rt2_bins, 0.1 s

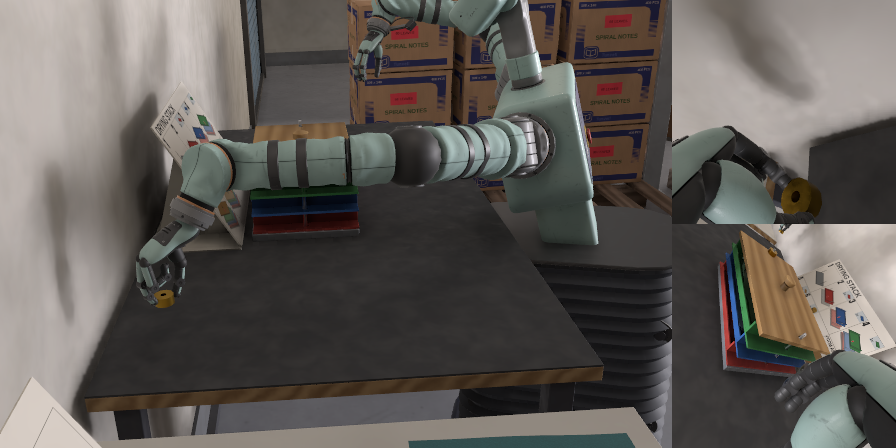R 516 -364 1048, 1 0 -100, 43 90 0, 45, tips 13 11 105, 17 68 105, 3 68 105. L 569 689 939, 0 0 -100, -54 -84 0, 13, tips 13 -22 104, 13 -57 105, 6 -37 53. Base. Camera 47 1515 1444, 27 -88 -39, -96 -28 -3

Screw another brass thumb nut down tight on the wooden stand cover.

0 128 128 128 128 128 128 113 128 128 128 128 128 128 128 128 128 127 115 135 128 128 122 255 128 128 128 128 128 128 128 128 128 128 128 128
